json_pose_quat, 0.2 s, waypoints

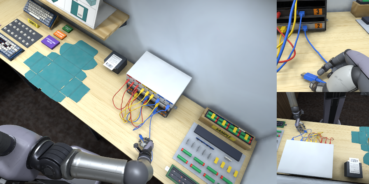R 339 -413 31, 37 61 -70, 73 -66 -19, 7, tips 13 25 104, 13 53 105, 6 36 62, -8 33 55. Base. Camera 81 -424 1130, 44 12 -89, 36 -93 5
{"arm": {"position": [0.339, -0.413, 0.031], "rotation": [0.231, -0.857, -0.342, -0.308], "gripper": 0.007, "thumb": [0.013, 0.025, 0.104], "index": [0.013, 0.053, 0.105], "middle": [0.006, 0.036, 0.062], "ring": [-0.008, 0.033, 0.055]}, "base": [0.000, 0.000, 0.000]}

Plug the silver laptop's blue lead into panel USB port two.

{"arm": {"position": [0.350, -0.413, 0.025], "rotation": [0.289, -0.863, -0.313, -0.272], "gripper": 0.002, "thumb": [0.013, 0.030, 0.103], "index": [0.014, 0.047, 0.104], "middle": [0.006, 0.036, 0.060], "ring": [-0.008, 0.034, 0.053]}, "base": [0.000, 0.000, 0.001]}
